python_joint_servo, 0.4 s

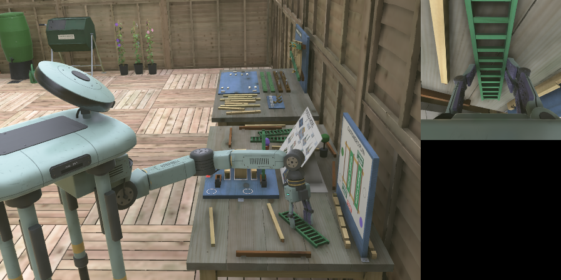R joints 7 90 81 61 85 88 -137, 724 -449 25, -8 -21 -97, 93 -36 0, 59. Torso joints 616. Base. Camera -473 -1183 962, 65 65 -39, 69 -72 -4
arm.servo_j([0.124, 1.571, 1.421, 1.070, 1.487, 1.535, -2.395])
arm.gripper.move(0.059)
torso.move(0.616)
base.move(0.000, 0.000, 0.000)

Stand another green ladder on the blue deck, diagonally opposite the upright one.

arm.servo_j([0.116, 1.617, 1.402, 1.072, 1.460, 1.588, -2.383])
arm.gripper.move(0.050)
